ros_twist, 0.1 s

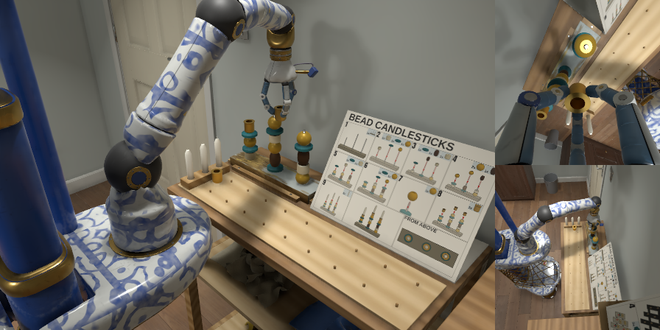R 570 76 260, -1 -1 -100, -100 -4 1, 29, tips 0 -22 146, 20 11 146, -20 11 146. Base. Camera -252 -702 688, 58 66 -47, 74 -67 -4

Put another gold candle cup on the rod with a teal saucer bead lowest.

twist: {linear: {x: 0.070, y: 0.130, z: 0.033}, angular: {x: 0.00, y: -0.03, z: 0.41}}
gripper: {position: 0.014}
thumb: {thumb_x: 0.000, thumb_y: 0.000, thumb_z: 0.000}
index: {index_x: 0.000, index_y: 0.000, index_z: 0.000}
middle: {middle_x: 0.000, middle_y: 0.000, middle_z: 0.000}
cmd_vel: {linear: {x: 0.000, y: 0.000}, angular: {z: 0.00}}
